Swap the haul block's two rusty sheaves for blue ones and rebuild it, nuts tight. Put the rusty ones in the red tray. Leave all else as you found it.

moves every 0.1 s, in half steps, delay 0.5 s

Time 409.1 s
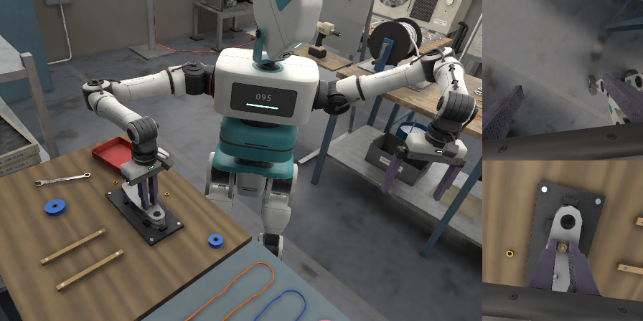C538 R454697440500600500419500442019e407640497 L634654425500600500401500511128e659590496

R500500500500610500500e500498500
R500500500500610500500
R500500500500610500500
R500500500500610500500
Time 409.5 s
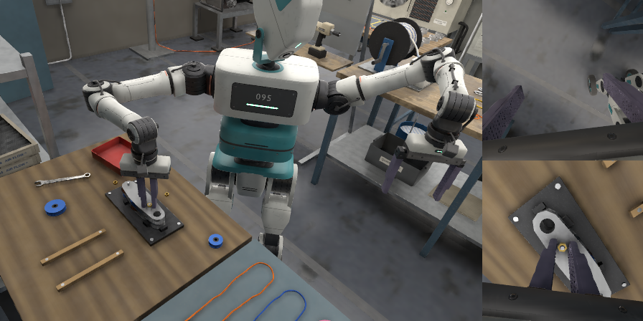C538 R454697440500600500402500521019e407640497 L634654425500600500401500511128e659590496

R500500500500602500481
R500500500500560500500
R500500500500512500500
R500500500500476500500
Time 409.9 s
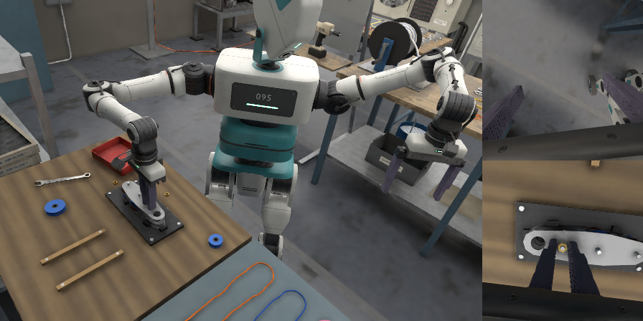C538 R454697440500600500459500591019e407640498 L634654425500600500401500511128e659590496

R500500500500452500500e500490498
R500500500500424500500
R500500500500402500500
R500500500500392500500
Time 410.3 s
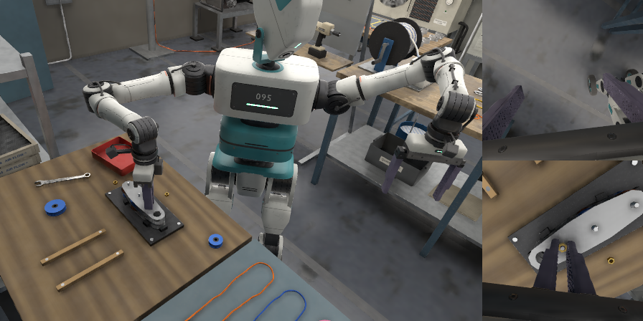C538 R454697440500600500494500600012e408641497 L634654425500600500401500511128e659590496

R500500500500390500500
R500500500500390500500
R500500500500390500500
R500500500500390502500
